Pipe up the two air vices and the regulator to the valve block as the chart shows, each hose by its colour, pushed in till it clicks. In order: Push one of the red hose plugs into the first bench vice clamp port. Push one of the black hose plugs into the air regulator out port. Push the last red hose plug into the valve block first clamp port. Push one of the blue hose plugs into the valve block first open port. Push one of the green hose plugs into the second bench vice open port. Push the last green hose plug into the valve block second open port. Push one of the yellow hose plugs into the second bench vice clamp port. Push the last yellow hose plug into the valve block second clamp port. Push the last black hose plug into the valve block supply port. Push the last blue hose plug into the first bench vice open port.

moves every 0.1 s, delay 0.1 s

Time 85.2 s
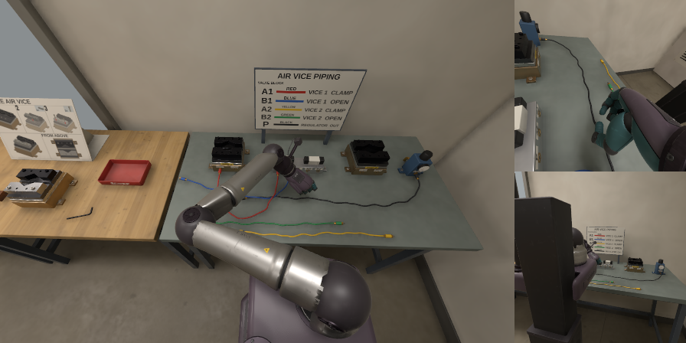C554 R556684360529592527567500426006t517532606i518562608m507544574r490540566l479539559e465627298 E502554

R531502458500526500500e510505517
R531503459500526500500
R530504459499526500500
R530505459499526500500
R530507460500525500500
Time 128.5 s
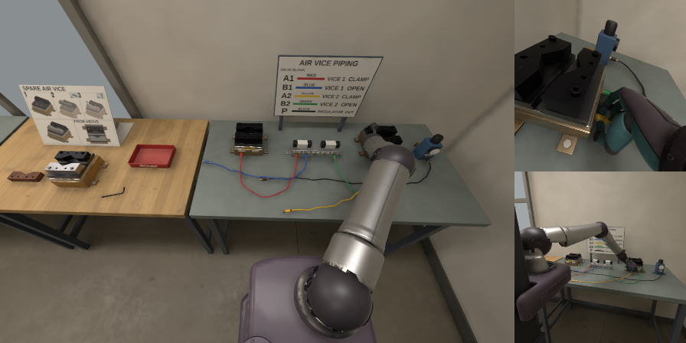C554 R653703413505594534599500486004t515534606i518560608m506546563r490543556l478542551e590606330 E502554

Rt502495500i499507499m500499506r500498506l501498505
R499499499i499504500m500500506r500499504l500499504
Ri499500500m500500506r500499507l501499506
Ri500499500m500499505
R500498499i500499500m500499504r500499505l501499504
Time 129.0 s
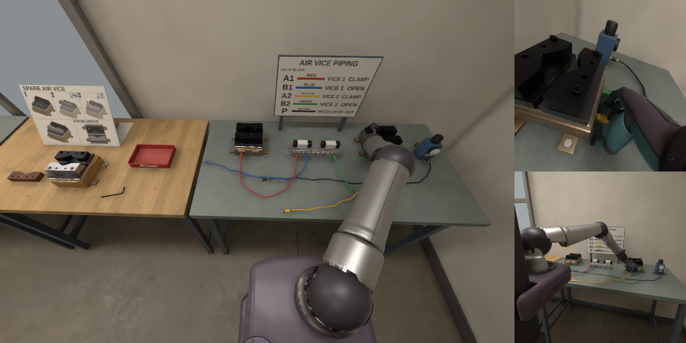C554 R653703413505594534599500486013t517528606i517566607m506544572r490540564l478539557e590606330 E502554

R500491497501499500500r500500502l500500502
R500482496503497500500l500500501
R500470491504493499500
R499462486504489499500
R493461480503484500500
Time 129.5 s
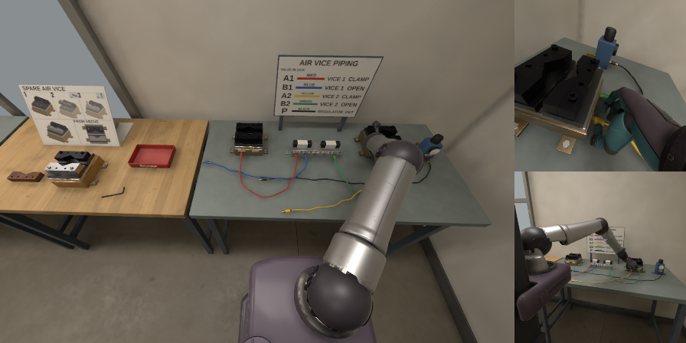C554 R653697412504593537600500490012t517528606i517566607m506544574r490540566l478539559e590601328 E502554

R486465474502480500500
R474473469501477500500e489445482
R464481467500475500500
R463489471500479500500
R467496474499483501500e480473497
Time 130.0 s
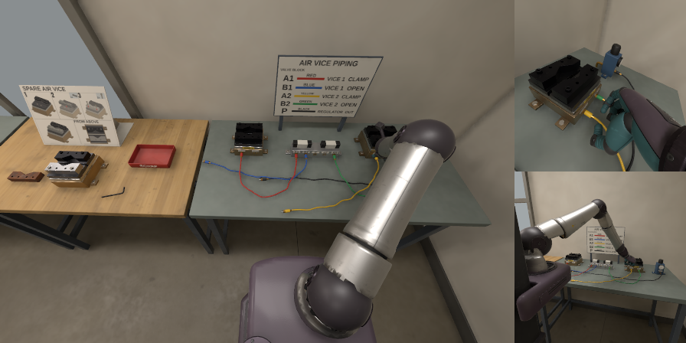C554 R645685402493592539598499519012t517528606i517566607m506544574r490540566l478539559e588579322 E502554

R473499479499488502500e506481483
R477499481500489501500e528485469
R478498483500489501500e532489466
R470497481500485500500e535490460
R459497476500481500500e538491453
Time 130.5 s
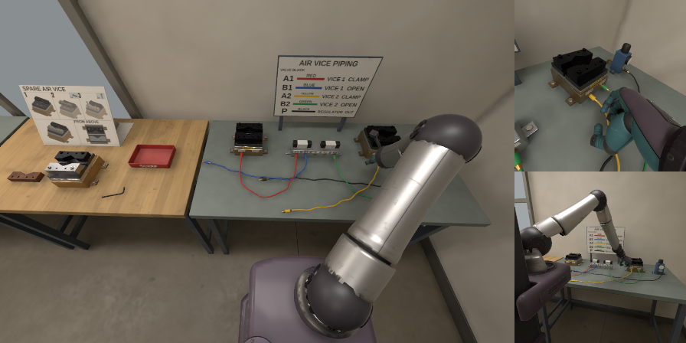C554 R634685394486592536593500536012t517528606i517566607m506544574r490540566l478539559e589570315 E502554

R450496470501477500500e540493447
R444496468501474500500e537496447
R441497467501473500500
R440498467501473500500
R440499466501473500500
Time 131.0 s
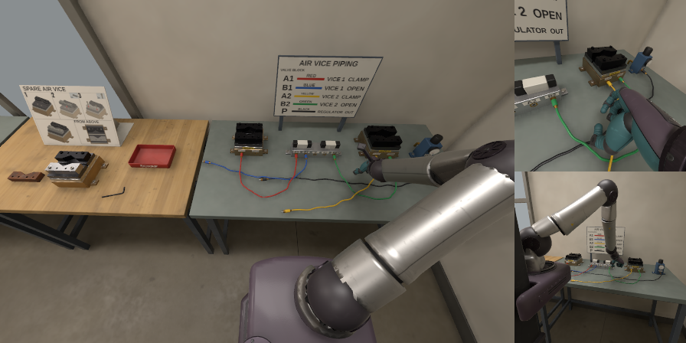C554 R613685383476592530577500563012t517528606i517566607m506544574r490540566l478539559e603568296 E502554

R440500466501474501500
R439500466500474501500
R439501466500474501500
R438502466500473500500
R438503465500473500500
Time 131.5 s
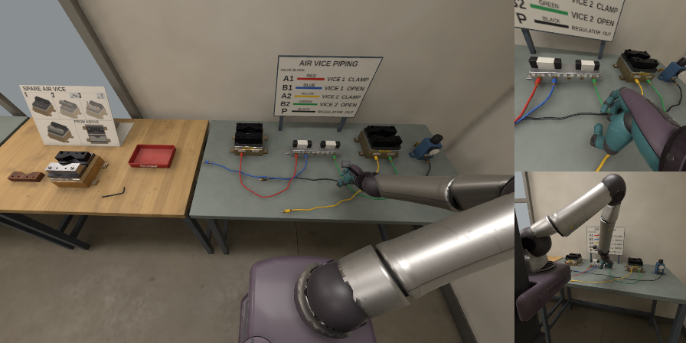C554 R589685369466592520550500586012t517528606i517566607m506544574r490540566l478539559e611569282 E502554

R439503465500474500500
R439504465500474501500
R439505466500474501500
R440506467500475501500
R444507469500476501500
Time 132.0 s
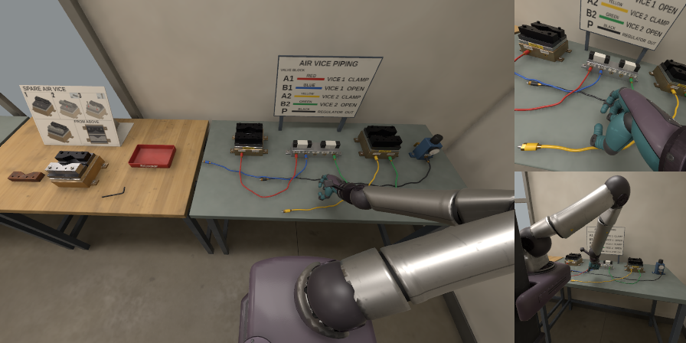C554 R562687354462592505513500599012t517528606i517566607m506544574r490540566l478539559e615574277 E502554

R449509472500478501500
R458511477500482500500
R467514482500486500500
R479511488
R488507493
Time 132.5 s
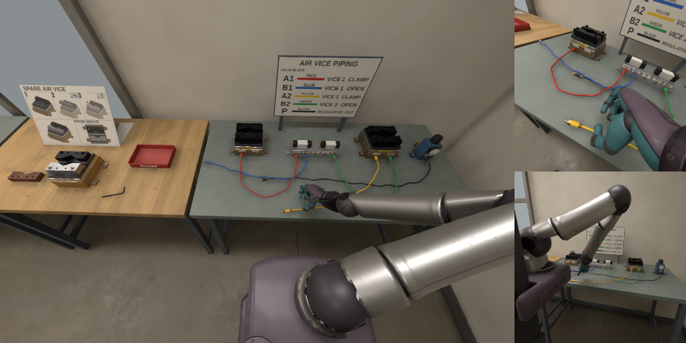C554 R547691346461592496490500599012t517528606i517566607m506544574r490540566l478539559e616578282 E502554

R495503496500498500500
hold
hold
hold
R494505499e503509504
R488512498e503516512
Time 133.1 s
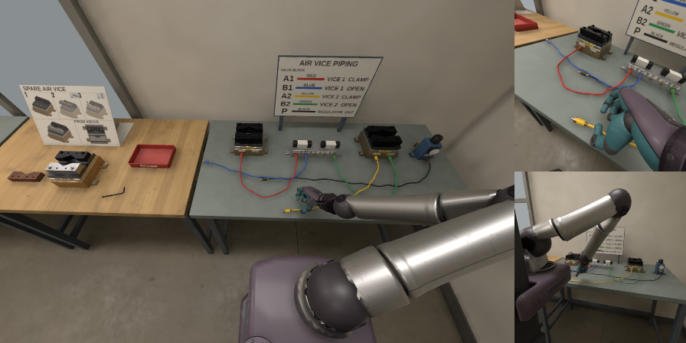C554 R544693345461592495487500599012t517528606i517566607m506544574r490540566l478539559e617581284 E502554

R482519498
R480523497500499500500
R480524497
R482524497
R486522498
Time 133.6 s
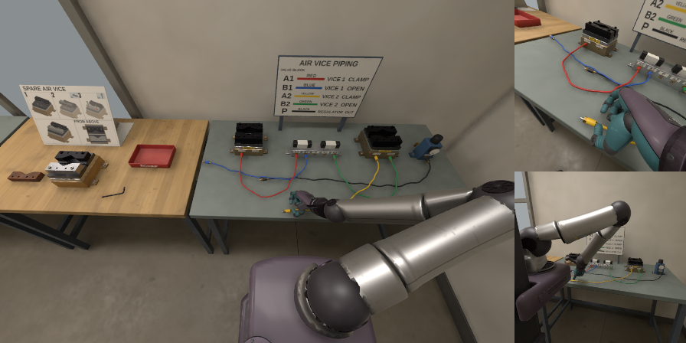C554 R537701344461592495486500599012t517528606i517566607m506544574r490540566l478539559e618591292 E502554

R490520498
R493516499
R496513499
R497508499
R499504499
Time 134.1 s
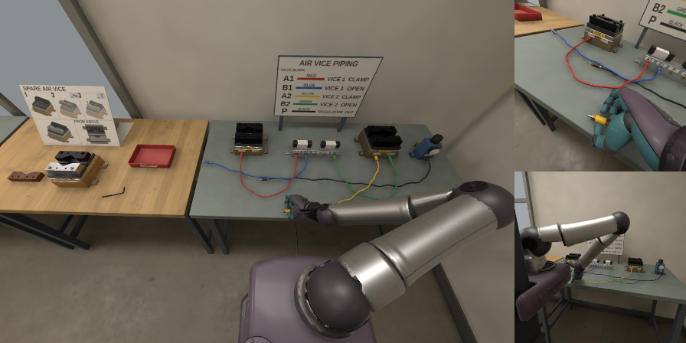C554 R535707344461592495486500599012t517528606i517566607m506544574r490540566l478539559e618598296 E502554

hold
hold
Rt500505500i500495500
hold
hold
Ri501495500
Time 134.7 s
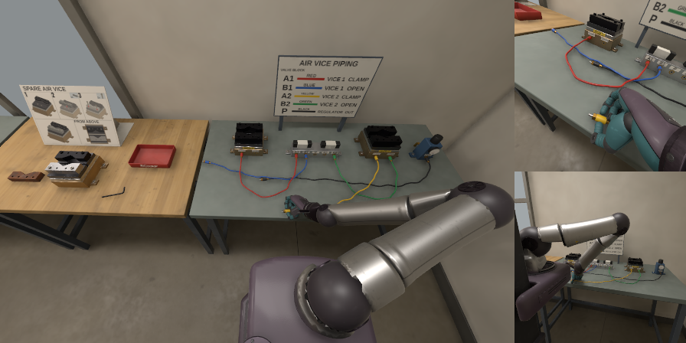C554 R534708344461592495486500599006t518532606i518562608m506544574r490540566l478539559e618599296 E502554

hold
Rt500501500i501495500
Rt500500499i500498499
Rt501506497i501493496m500500498r500500498l501500498
Rt501512494i502489493m500500497r500500497
